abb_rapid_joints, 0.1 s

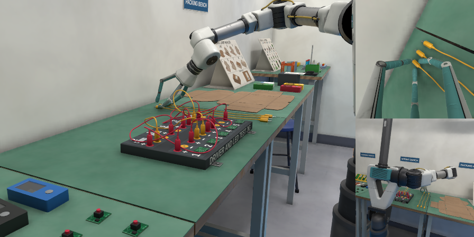R joints 109 47 -115 96 -127 49 71, 758 -228 822, 69 -3 -72, -72 3 -69, 24, tips 0 -18 200, 16 9 200, -16 9 199. Torso joints 252. Base. Camera 108 947 1102, 42 -87 -25, -90 -44 1
MoveAbsJ [108.9,47.0,-115.4,96.0,-127.5,49.0,71.1], vmax, fine, tool0;
g_MoveTo 23.6;
Set_thumb [0.0,-18.0,199.6];
Set_index [15.9,9.3,199.9];
Set_middle [-15.7,9.4,199.4];
Set_torso [252.1];
Set_base [0.0,0.0,0.0];

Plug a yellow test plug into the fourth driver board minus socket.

MoveAbsJ [107.6,46.4,-115.3,95.3,-128.7,48.6,72.0], vmax, fine, tool0;
g_MoveTo 22.3;
Set_thumb [0.0,-16.5,199.6];
Set_index [14.3,8.3,199.9];
Set_middle [-14.6,8.4,199.3];
